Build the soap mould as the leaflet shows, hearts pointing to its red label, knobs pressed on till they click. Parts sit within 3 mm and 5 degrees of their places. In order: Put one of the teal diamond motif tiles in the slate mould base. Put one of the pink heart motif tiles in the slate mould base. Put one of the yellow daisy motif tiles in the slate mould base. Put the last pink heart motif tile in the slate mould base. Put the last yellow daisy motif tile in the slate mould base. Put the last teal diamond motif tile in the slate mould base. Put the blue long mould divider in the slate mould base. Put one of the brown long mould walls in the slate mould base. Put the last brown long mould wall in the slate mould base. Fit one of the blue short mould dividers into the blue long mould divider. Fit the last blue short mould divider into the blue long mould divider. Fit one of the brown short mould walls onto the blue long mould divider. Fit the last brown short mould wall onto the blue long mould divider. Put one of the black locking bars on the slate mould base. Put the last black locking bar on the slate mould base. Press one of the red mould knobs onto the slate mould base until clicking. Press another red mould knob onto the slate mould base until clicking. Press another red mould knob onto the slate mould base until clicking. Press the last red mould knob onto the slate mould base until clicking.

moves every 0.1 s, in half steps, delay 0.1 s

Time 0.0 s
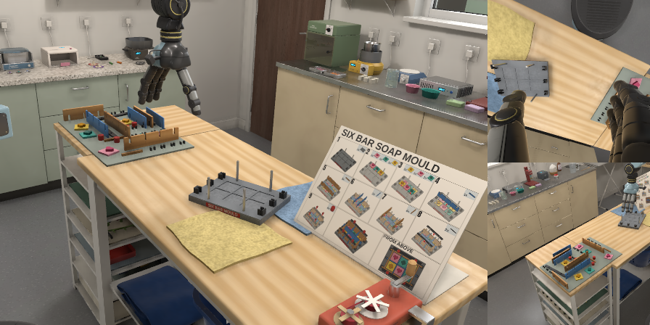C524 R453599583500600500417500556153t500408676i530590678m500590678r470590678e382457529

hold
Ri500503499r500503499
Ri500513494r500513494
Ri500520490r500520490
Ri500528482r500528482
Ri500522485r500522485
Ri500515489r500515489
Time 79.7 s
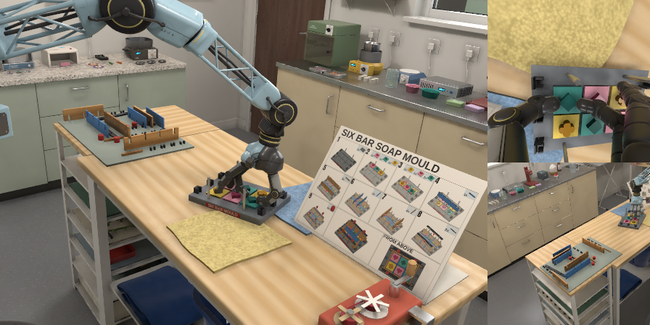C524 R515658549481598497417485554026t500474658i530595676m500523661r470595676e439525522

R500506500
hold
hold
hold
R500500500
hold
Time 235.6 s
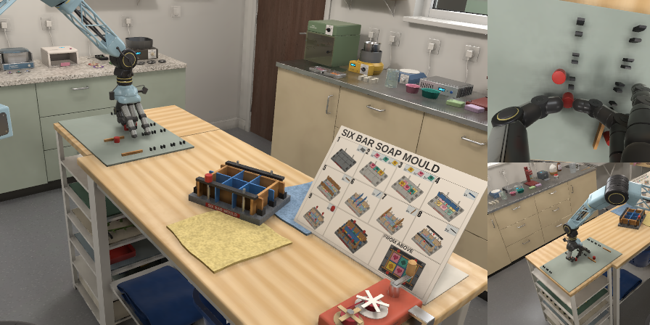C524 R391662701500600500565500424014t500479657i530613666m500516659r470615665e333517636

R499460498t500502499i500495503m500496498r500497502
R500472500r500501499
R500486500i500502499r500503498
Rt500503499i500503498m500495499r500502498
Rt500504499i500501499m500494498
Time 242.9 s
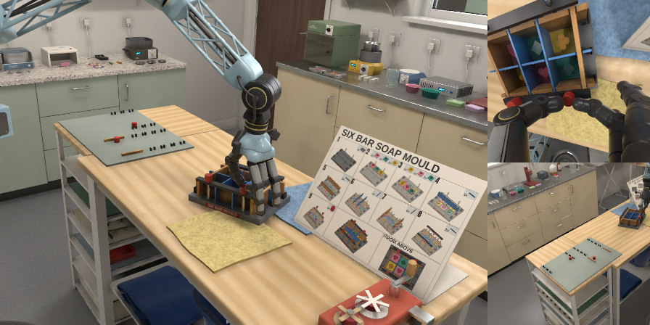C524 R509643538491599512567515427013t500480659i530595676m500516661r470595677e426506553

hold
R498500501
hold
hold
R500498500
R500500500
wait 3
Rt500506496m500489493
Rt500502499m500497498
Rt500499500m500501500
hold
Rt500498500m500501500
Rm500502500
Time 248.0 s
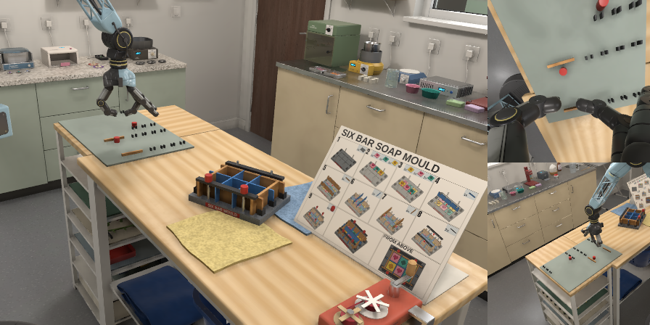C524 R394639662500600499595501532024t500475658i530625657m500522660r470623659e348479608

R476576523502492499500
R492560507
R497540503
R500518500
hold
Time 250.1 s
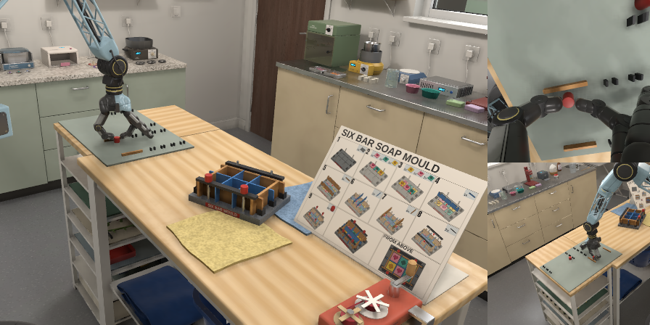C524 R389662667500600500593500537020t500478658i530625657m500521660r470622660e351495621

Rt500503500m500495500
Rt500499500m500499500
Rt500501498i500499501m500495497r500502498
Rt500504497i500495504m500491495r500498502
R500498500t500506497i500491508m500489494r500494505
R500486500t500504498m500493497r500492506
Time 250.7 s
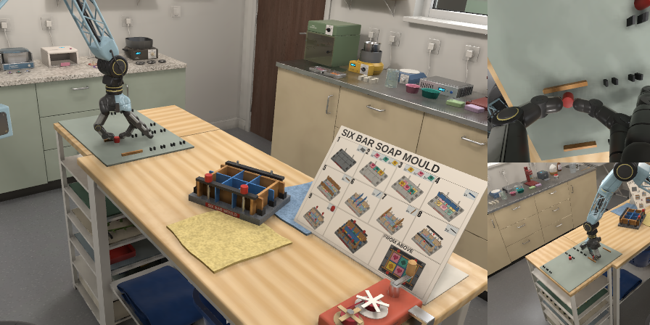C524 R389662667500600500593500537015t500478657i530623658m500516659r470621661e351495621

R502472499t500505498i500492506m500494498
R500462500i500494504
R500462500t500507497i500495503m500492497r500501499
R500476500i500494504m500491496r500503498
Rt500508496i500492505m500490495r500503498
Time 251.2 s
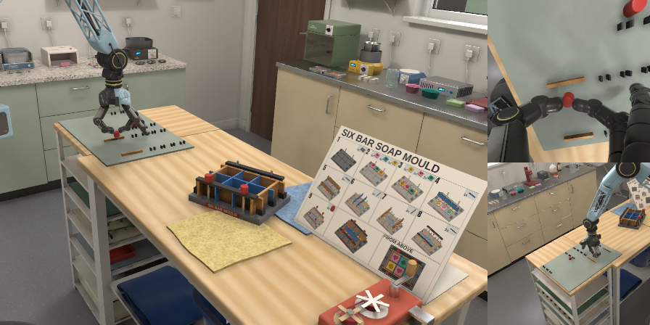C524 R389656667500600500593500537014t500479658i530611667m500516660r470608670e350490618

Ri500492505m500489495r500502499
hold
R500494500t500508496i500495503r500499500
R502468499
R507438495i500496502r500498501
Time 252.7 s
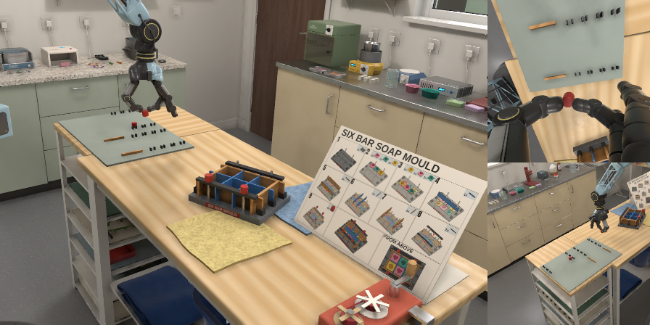C524 R424627643497600498592504540014t500479658i530596676m500516660r470596676e365474595

R611500423499498503500
R611500423499498503500
R611502423
R612500425498498501500
R609500424496498501500
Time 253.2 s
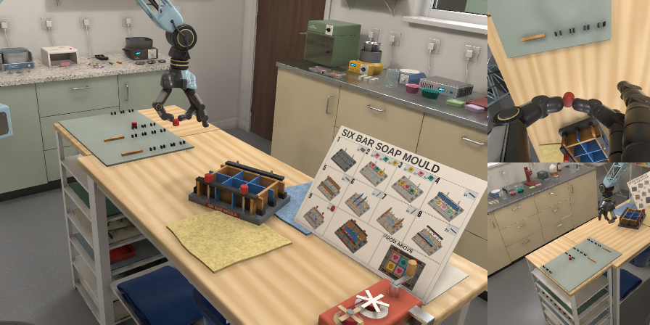C524 R454627623494600497591506542014t500479658i530596676m500516660r470595676e383479588

R610500426
R611500423499498503500
R611500423499498503500
R611502423
R610502426498498501500
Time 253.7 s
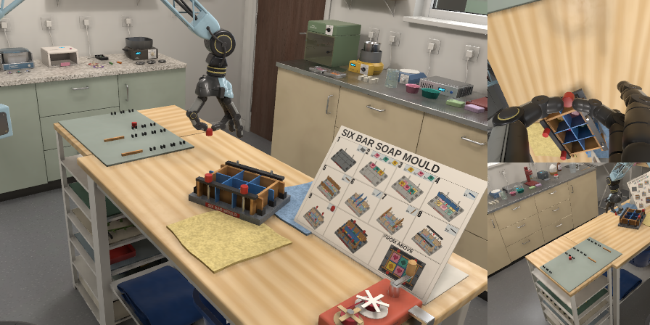C524 R483627603492600495590510543014t500479658i530596676m500516660r470595676e401489579

R610500426498498501500
R612502425498498501500
R611504423498498501500
R605506425
R592512436500500500500
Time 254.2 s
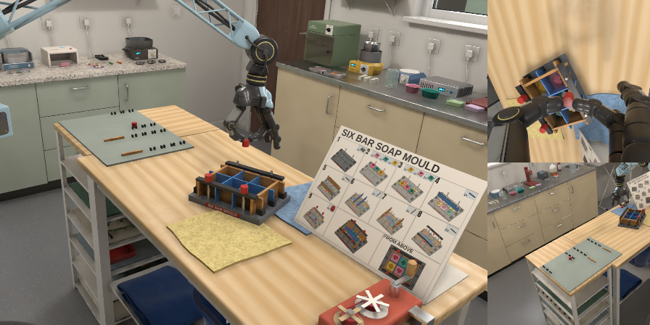C524 R513627584490599493589512545013t500479658i530596676m500516660r470595676e420506569

R575520448500500500500
R550524466
R528524482
R511512494
R501504497
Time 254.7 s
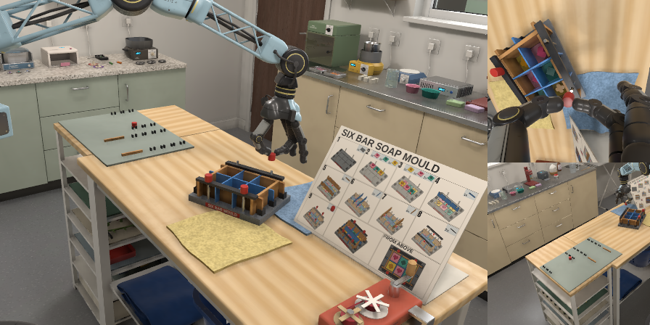C524 R530632572489599493588513545013t500479658i530596676m500516660r470595676e431523561

hold
R498500501
hold
hold
R499520498
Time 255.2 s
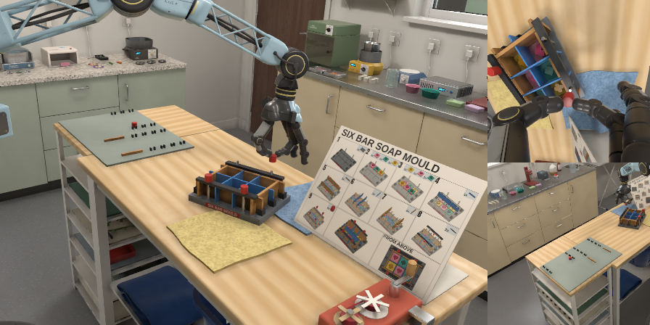C524 R530633572490599493589513545013t500479658i530596676m500516660r470595676e431523560

R499538498501500502500
R499540498
R502526499
R498516501
R498514501
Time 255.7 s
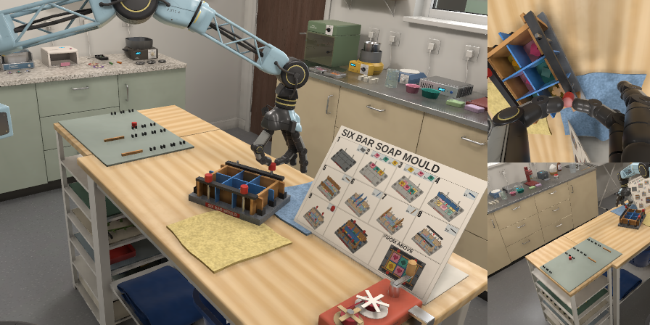C524 R531640571488599493588514545013t500479658i530596676m500516660r470595676e433528560

R500514500e501510510
R500514500e501512510
Re501506504
R500502500
hold
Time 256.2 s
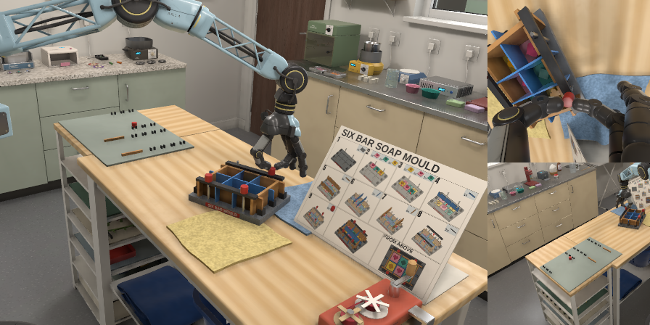C524 R530643572489599493588513545014t500479658i530596676m500516660r470595676e433530561

hold
R500506500t500509494i500499500m500488494
R500510500m500487494
R500514500t500509495
R500518500
R500520500
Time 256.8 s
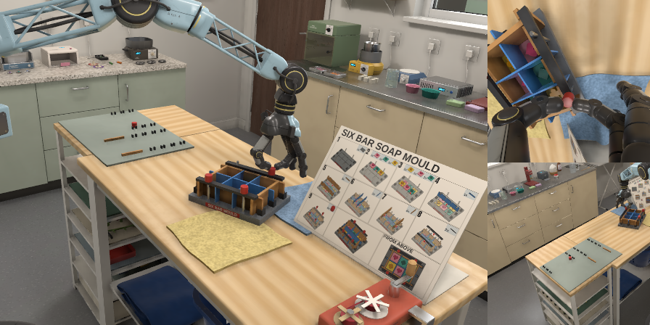C524 R531643572489599493588513545014t500479658i530594676m500516660r470595676e433530561

R498520501
R498518501
R498516501
R498508501
R498500501
R498494501
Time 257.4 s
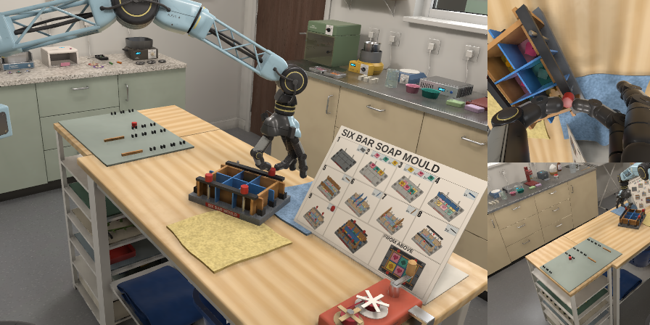C524 R531644571489599493588513545014t500479657i530594676m500516660r470595676e434530561

R498490501
hold
hold
Rt500511494m500486493
hold
R500498500
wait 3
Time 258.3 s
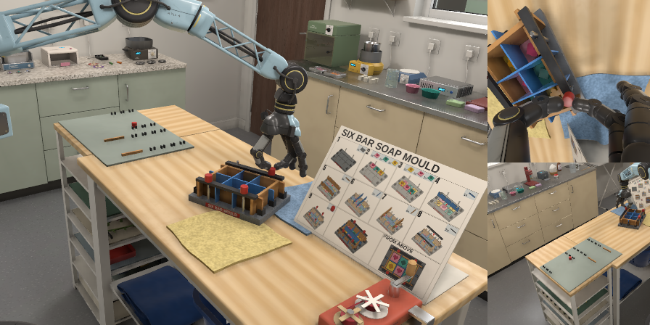C524 R531643571489599493588513545014t500479659i530594676m500516661r470595676e433529561

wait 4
Rt500510494m500487493
Rt500505497m500493497
Rt500499500m500499500
Rm500501500
Rt500499500
Rt500499500m500502500
Rt500498500m500502500
Rt500495500i500504498m500506500r500504498
Ri500515492m500506499r500515492
Rt500498499i500517491m500504499r500520489
Ri500521487r500520488
Ri500517488r500515489
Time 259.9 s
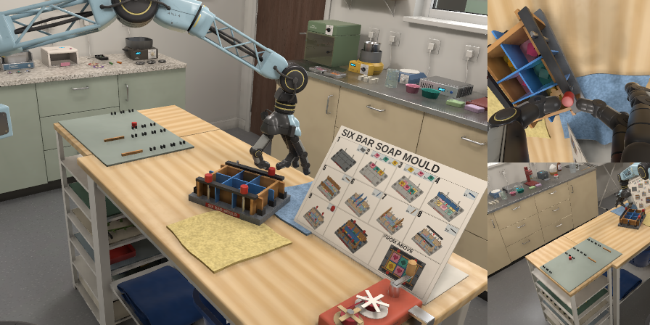C524 R531643571489599493588513545025t500475658i530609669m500522661r470610668e433529561

Ri500512491r500510492
R498486501i500507494r500506494
R499462503r500504496
R482450521
R457454547i500501499
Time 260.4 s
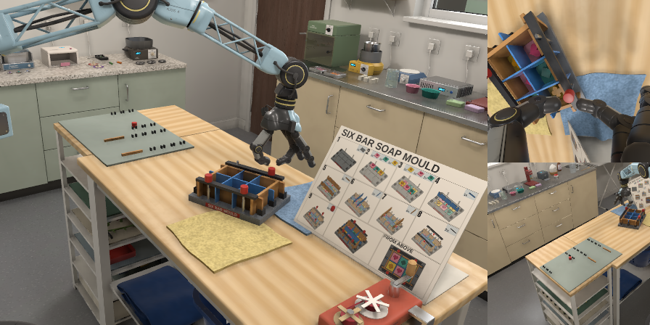C524 R530638572489599493588513545024t500475658i530624658m500523661r470623658e433527561

R430470573
R415482591
R409492597502500499500
R407496598501500497500
R406498596
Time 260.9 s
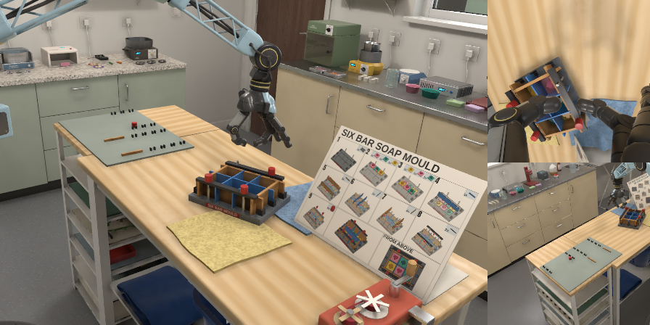C524 R510633593490599494589512545024t500475658i530624657m500523661r470624657e421510572

R407498598502500499500
R410498599502500499500
R409498597501500497500
R405500599
R407500598501500497500e439476551
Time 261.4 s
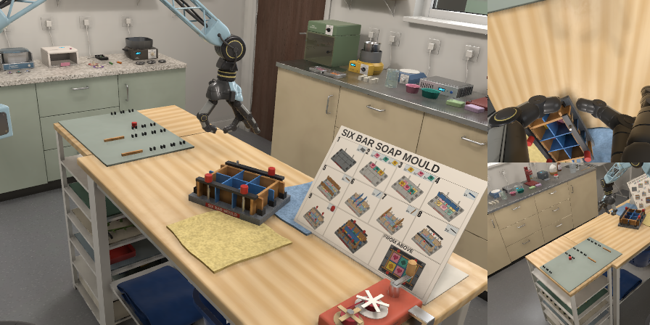C524 R486632618492600495589509545024t500475658i530624657m500523661r470624657e405499585

R409500597e439480549
R407498598502500499500e440482546
R407498598502500499500
R406500596501500497500
R407500598501500497500
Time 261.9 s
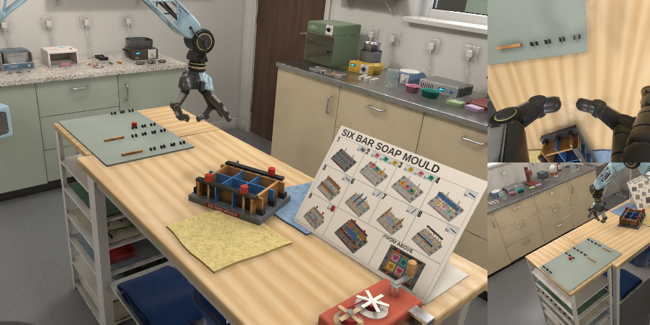C524 R461632644494600496589507544024t500475658i530624657m500523661r470624657e389493598

R407500598503500497500
R409500597
R409498597502500499500
R407500598501500497500
R407500598
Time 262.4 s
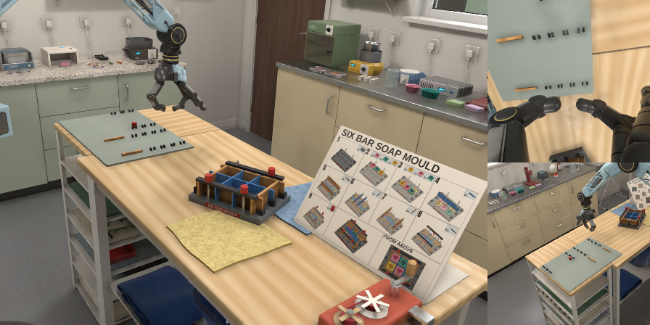C524 R436632670496600497590505544024t500475658i530624657m500523661r470624657e374493609

R407500598503500497500
R409500597
R408506595
R408514595501500497500
R416534588503500497500
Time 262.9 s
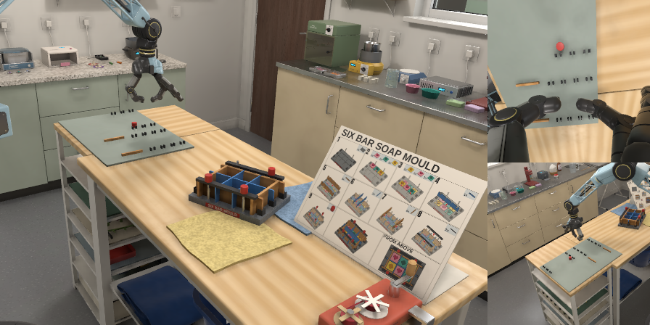C524 R412633695498600498590502544024t500475658i530624657m500523661r470624657e359497619

R426556574e457554547
R449574554e472562541
R468582535502500499500e488560534
R483572519
R494550506
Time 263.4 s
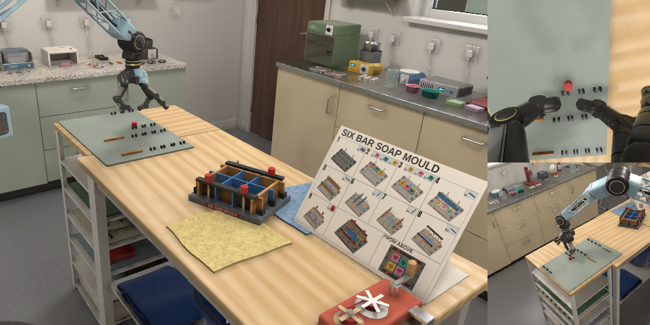C524 R397650711500600499590501544024t500475658i530624657m500523661r470624657e349512631

R500528500
hold
R501502497
hold
hold
R502512499t500497500m500504499
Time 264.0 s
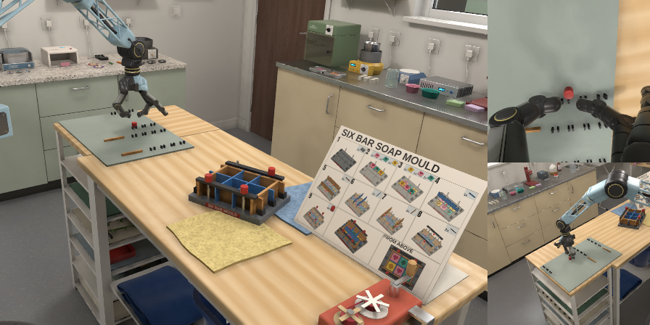C524 R396655711500600500590500544024t500475658i530624657m500523661r470624657e350516633

R502528499
R502538499m500503500
R500532500502500499500t500498500
R499520498
hold
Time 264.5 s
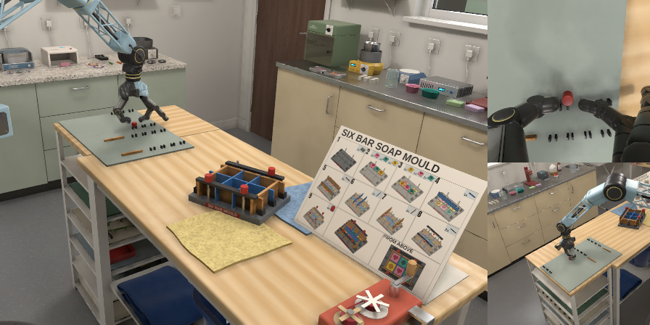C524 R397661711500600500590500544031t500472658i530624657m500526660r470624657e351520634

hold
hold
Rt500503500m500498500
Rt500506500m500495500
Rm500495500
Rm500495500
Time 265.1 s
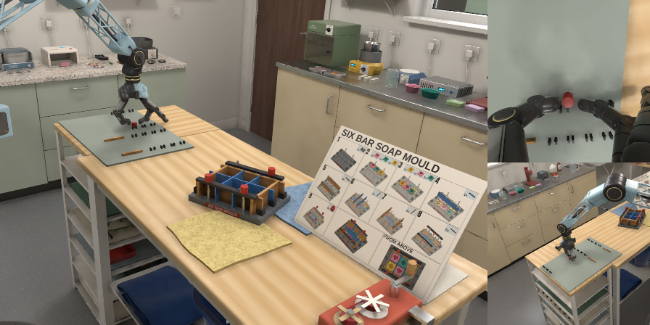C524 R397662711500600500590500544028t500474658i530624657m500525660r470624657e351521634

Rm500495500
Rt500502500m500495500
Rt500503500m500495500
Rt500504500m500498500
Rt500500499i500500501m500497498r500500501
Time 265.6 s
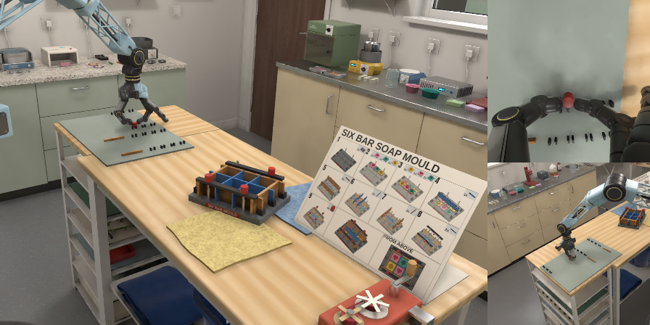C524 R397662711500600500590500544016t500478658i530624657m500518661r470624657e351520634

Rt500502498i500495504m500493496r500496503
Rt500505496i500493506m500488493r500493506
Ri500492506r500493506
R500498500t500507497i500492506m500489495r500492506
R500486500i500492506r500492506
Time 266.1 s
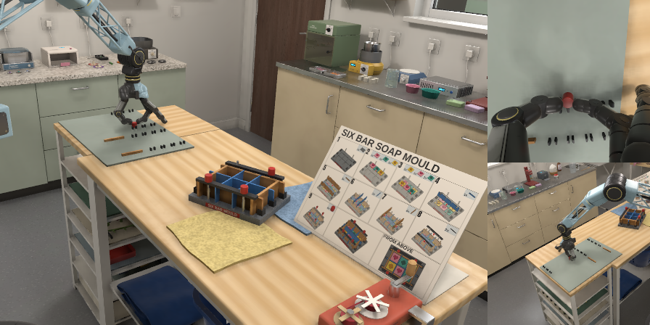C524 R397662711500600500590500544015t500478657i530617663m500516659r470618662e351521634

R500474500i500492505r500492506
R500466500i500492505r500492505
R500468500i500492505r500492505
R500478500i500492505r500492505
Ri500492505r500492505
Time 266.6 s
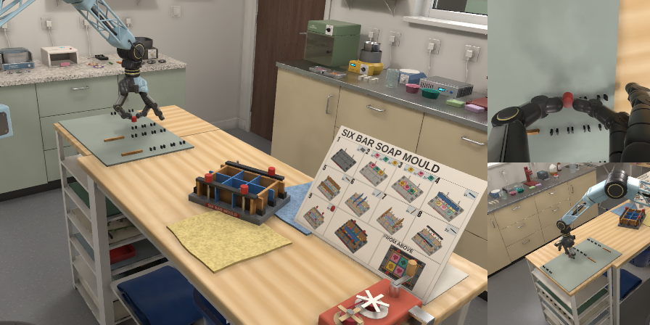C524 R397656711500600501590500544015t500479658i530606670m500516660r470606670e350516633

Ri500491504r500492504
hold
R502494499i500495502
R503468497r500497501
R508440493
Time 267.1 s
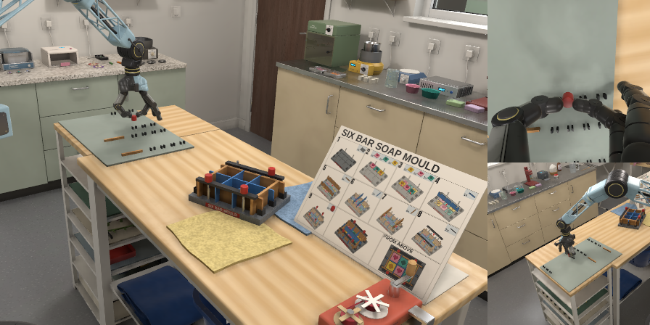C524 R397654711500600500590500544015t500479658i530595676m500516660r470597675e350516632

R519414481
R532408464
R549418445498500501500
R564438427
R575464412
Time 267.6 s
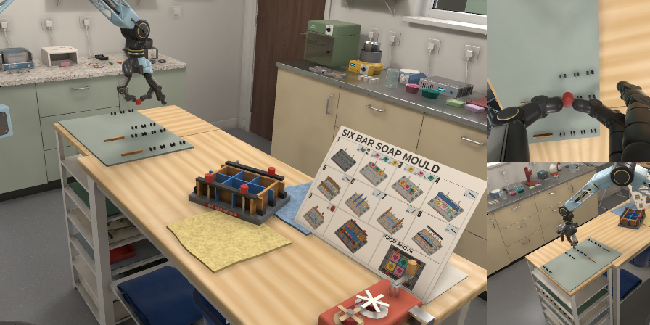C524 R405634702500600501590499544015t500479658i530595676m500516660r470595676e351501624

R582482406
R585494403
R585498403498500501500
R584500401
R584498401498498501500e545486465
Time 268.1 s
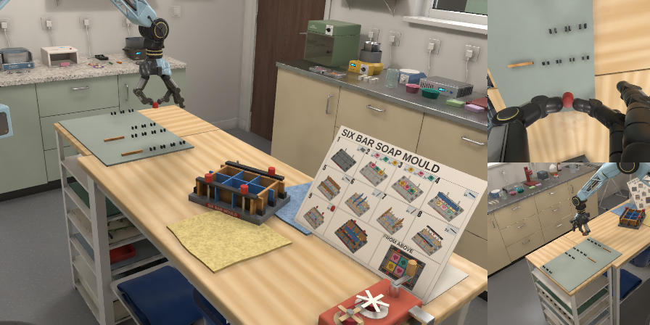C524 R426630677500600500590500544015t500479658i530595676m500516660r470595676e363491613

R585498403
R585500403498500501500
R587500402
R586500400
R582500402497500499500
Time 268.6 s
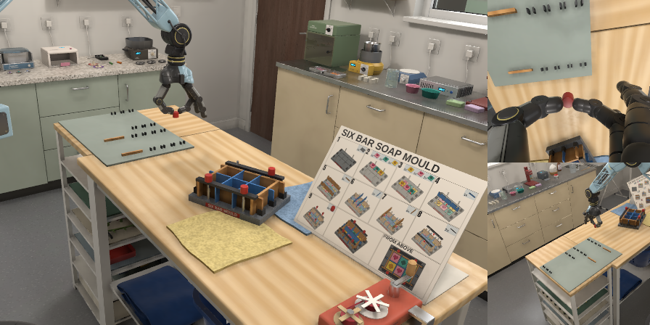C524 R449630651499600500589501545015t500479658i530595676m500516660r470595676e376487602

R582498402
R585498403
R587498402
R585500403
R582500402498498501500
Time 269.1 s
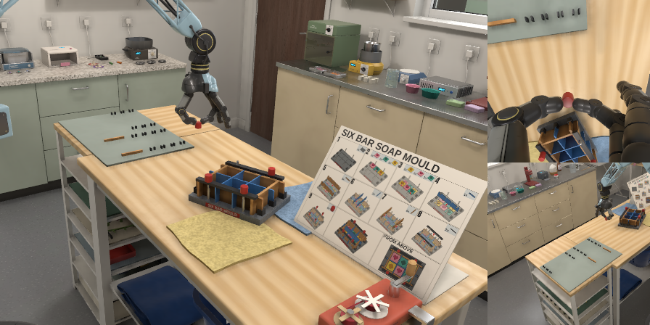C524 R472630626500600499589501545015t500479658i530595676m500516660r470595676e390487590

R584500401
R584502401
R583504403
R580506407
R569514419
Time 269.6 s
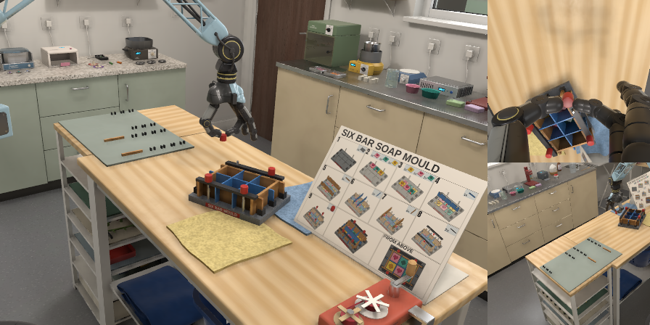C524 R494630600499600498589501546015t500479658i530595676m500516660r470595676e405492578

R554520437
R533522461
R517520481
R506512494
hold
